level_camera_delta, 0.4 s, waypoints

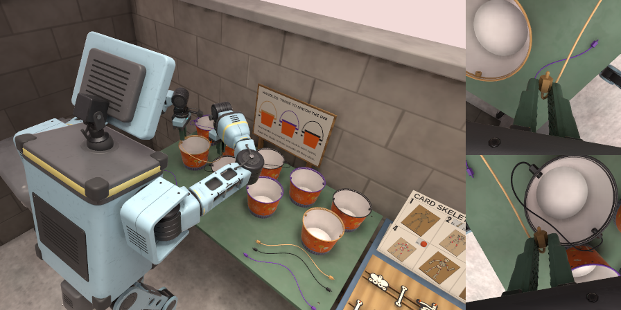R -11 824 1017, 1 100 -1, 69 0 72, 12. L -196 827 1114, 0 100 -1, -24 -1 -97, 13. Base. Camera 1081, 3 64 77, 100 -5 0

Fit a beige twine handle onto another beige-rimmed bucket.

R490503531501468499488 L495502521501527500488 B501500500
